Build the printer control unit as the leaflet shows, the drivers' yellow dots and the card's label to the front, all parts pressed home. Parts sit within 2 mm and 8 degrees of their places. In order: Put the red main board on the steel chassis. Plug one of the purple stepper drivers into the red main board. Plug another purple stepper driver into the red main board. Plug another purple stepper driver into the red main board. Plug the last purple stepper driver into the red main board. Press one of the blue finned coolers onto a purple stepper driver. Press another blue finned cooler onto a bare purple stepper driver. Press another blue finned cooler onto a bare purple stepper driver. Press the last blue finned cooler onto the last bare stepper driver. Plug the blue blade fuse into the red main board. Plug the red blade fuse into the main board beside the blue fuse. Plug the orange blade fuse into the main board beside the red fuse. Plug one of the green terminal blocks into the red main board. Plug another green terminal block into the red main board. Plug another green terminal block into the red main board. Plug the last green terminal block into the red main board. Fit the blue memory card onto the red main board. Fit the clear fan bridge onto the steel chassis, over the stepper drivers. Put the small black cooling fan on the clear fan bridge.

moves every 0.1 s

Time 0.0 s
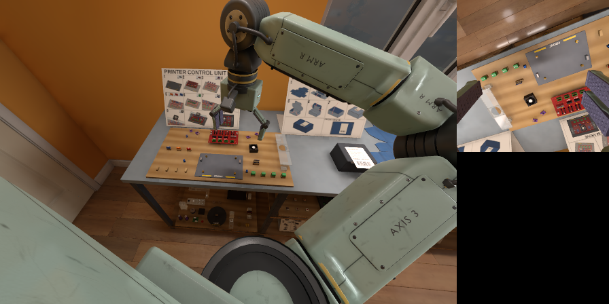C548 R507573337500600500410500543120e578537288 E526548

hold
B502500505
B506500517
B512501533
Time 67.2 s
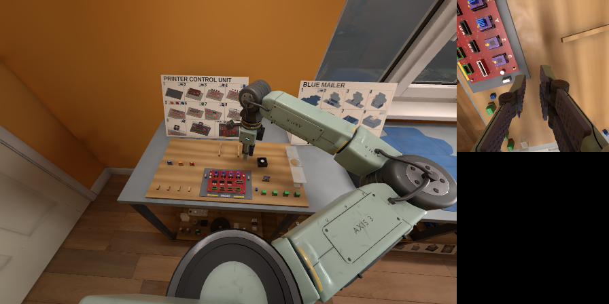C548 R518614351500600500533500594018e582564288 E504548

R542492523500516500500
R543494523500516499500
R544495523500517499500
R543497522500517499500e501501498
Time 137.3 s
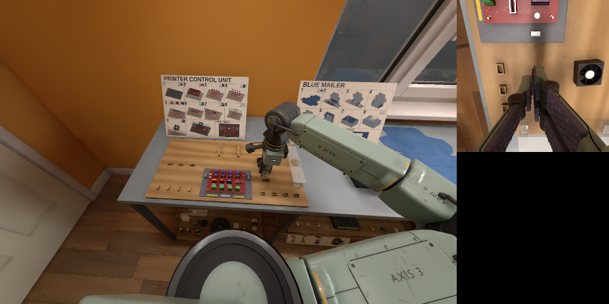C548 R533619334500600500507500600001e589561264 E504548

R455490492500499500500
R454501492
R459508492
R473511494
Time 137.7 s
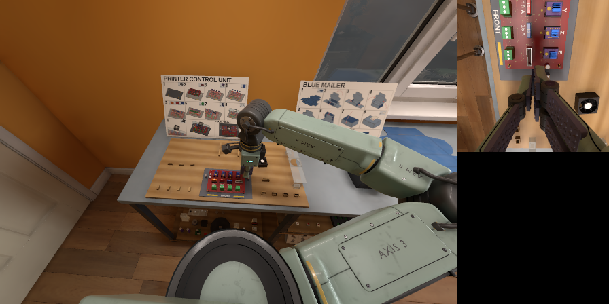C548 R514618331501600500506500600001e585557275 E504548

R486511497
R495507499
R499503500
hold
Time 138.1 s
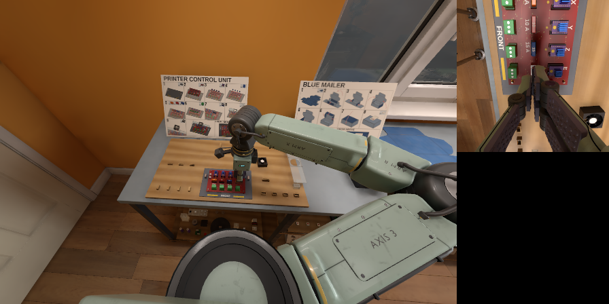C548 R510621330500600500506500600001e585558278 E504548

hold
R500501501
R500503501
R500505501
R500506500
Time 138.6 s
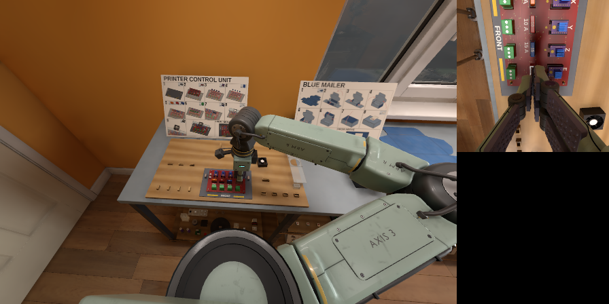C548 R510623330500600500506500600001e585558279 E504548

R499507499
R500508500
R500509500
R500506500
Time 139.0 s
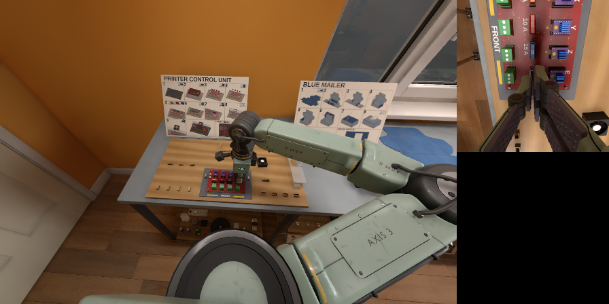C548 R510626330500600500506500600001e585560279 E504548

hold
R500501500
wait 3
R500500500500500500510
R500500500500500500506
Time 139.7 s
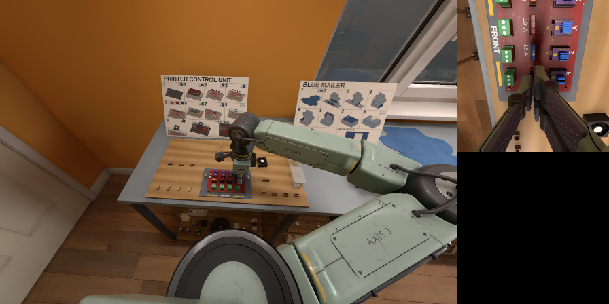C548 R510626330500600500506500600003e585560279 E504548

hold
hold
R500499500
R500491500
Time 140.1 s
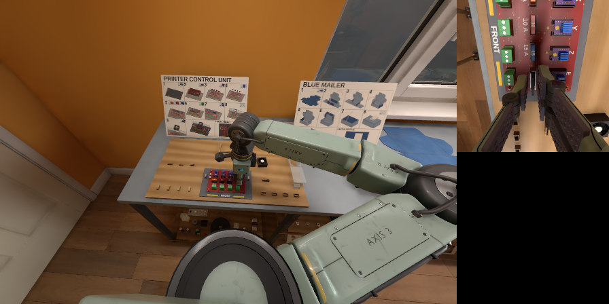C548 R510626330500600500506500600012e585560279 E504548

R503482501500502500540
R516478505500512500540
R530479510500523500540
R540484513500531500540
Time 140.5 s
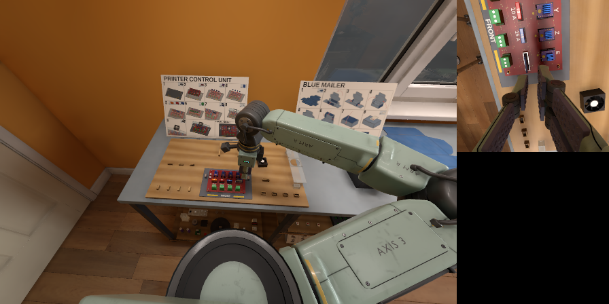C548 R517618333500600500524500597012e586556273 E504548

R546489515500535500540
R547493516500536500540
R546496516500537500537
R547498516500537499500
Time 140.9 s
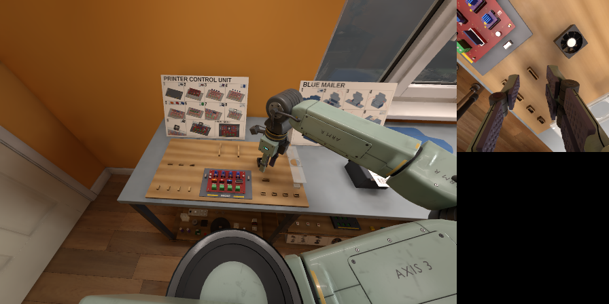C548 R535614339499600500566500575035e587552264 E504548

R547499516500536499500
R546501515500535499500
R545502515500535499500
R540504513500531500500
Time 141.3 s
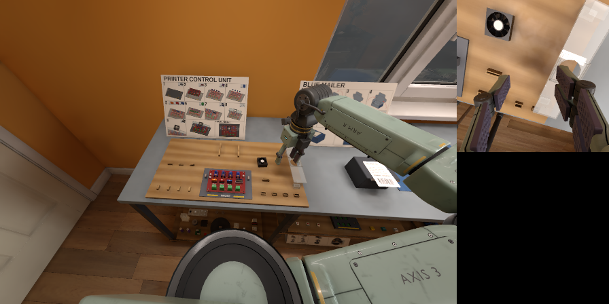C548 R556614346500600499596500528059e587551261 E504548

R532506511501525500500
R522508508501517499500
R513508505500510499500
R506505502500505499500
